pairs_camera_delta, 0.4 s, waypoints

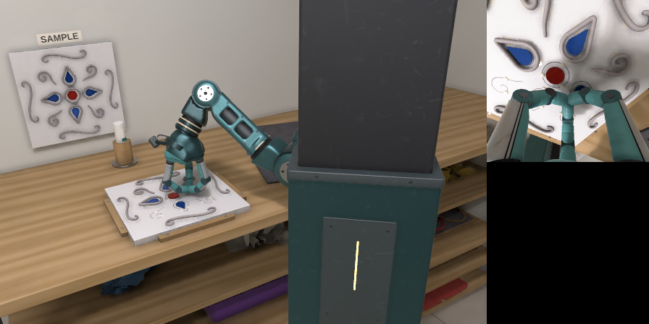R -134 74 1098, 4 91 41, 84 -25 48, 0, tips 0 -8 136, 7 4 138, -6 4 137. Base. Camera 538, -4 -91 -41

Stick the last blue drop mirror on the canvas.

position x=+7 y=-1 z=+25 rotation rx=+0.1 ry=+0.0 rz=-0.1 thumb thumb_x=+0 thumb_y=+2 thumb_z=-2 index index_x=-4 index_y=-3 index_z=-4 middle middle_x=+5 middle_y=-3 middle_z=-3 | base forward=+0 left=+0 turn_left=+0.0
